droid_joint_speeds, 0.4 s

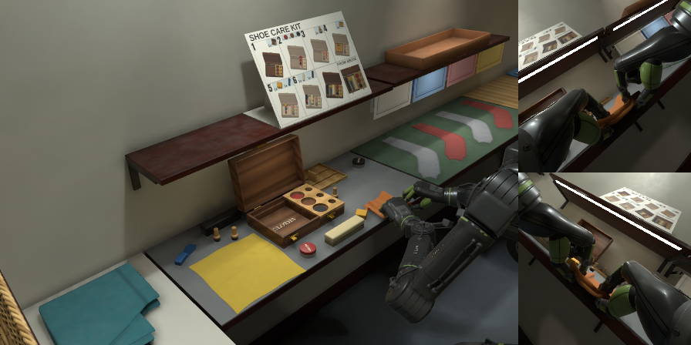R joints 9 31 -52 118 -39 -35 66, 445 -18 16, 64 32 -70, 63 30 71, 1, tips 17 33 124, 24 50 126, 7 48 126, -10 41 61, -22 40 55. L joints 19 42 -64 119 -45 -40 84, 446 53 14, 64 -31 -70, -64 29 -71, 1, tips 16 -33 124, 24 -49 125, 6 -49 126, -10 -41 62, -21 -40 56. Torso joints 375. Base. Camera -309 1176 913, 69 -54 -48, -64 -77 -6

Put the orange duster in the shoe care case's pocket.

[-0.02, 0.02, 0.01, 0.04, -0.01, -0.01, 0.00, 1.00, 0.002, 0.015, -0.004, -0.001, -0.009, -0.003, 0.000, -0.006, -0.005, 0.001, 0.003, -0.005, 0.002, 0.003, -0.005, -0.02, 0.02, 0.00, 0.03, 0.00, -0.01, 0.00, 1.00, 0.002, -0.016, -0.007, 0.000, 0.006, -0.003, -0.001, 0.007, -0.005, 0.000, 0.000, -0.005, -0.001, 0.000, -0.005, 0.000, 0.000, 0.000, 0.000]
